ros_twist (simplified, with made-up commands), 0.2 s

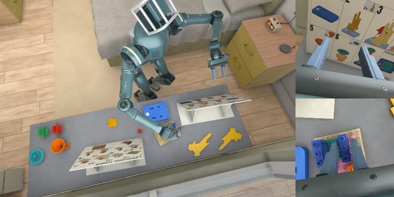R 574 -333 90, 17 44 -88, 93 -37 0, 22. L 553 114 259, 71 -41 -57, -50 -87 1, 55. Base. Camera 585 -601 1256, -26 25 -93, 73 69 -2

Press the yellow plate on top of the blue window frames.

right_twist: {linear: {x: 0.003, y: 0.001, z: 0.002}, angular: {x: 0.00, y: 0.00, z: 0.00}}
right_gripper: {position: 0.029}
left_twist: {linear: {x: 0.000, y: 0.000, z: 0.000}, angular: {x: 0.00, y: 0.00, z: 0.00}}
left_gripper: {position: 0.055}
cmd_vel: {linear: {x: 0.000, y: 0.000}, angular: {z: 0.00}}
